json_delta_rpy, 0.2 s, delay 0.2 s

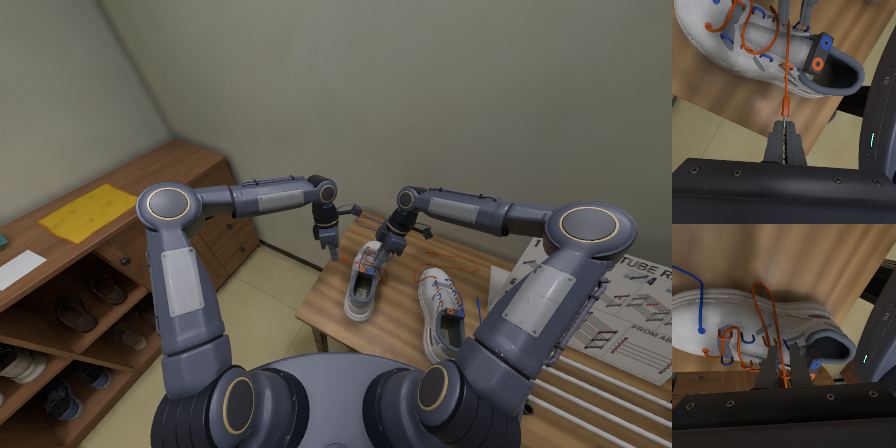R 427 -133 935, -28 33 -90, -95 0 30, 13. L 433 2 953, -28 -17 -95, -96 0 29, 2. Base. Head 0 49. Camera 52 -1 1538, 66 0 -75, 0 -100 0

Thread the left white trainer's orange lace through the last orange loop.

{"left": {"position": {"x": -1.3, "y": 26.2, "z": 29.2}, "rotation": {"roll": 2.5, "pitch": -6.6, "yaw": -2.0}, "grip": 0.00}}
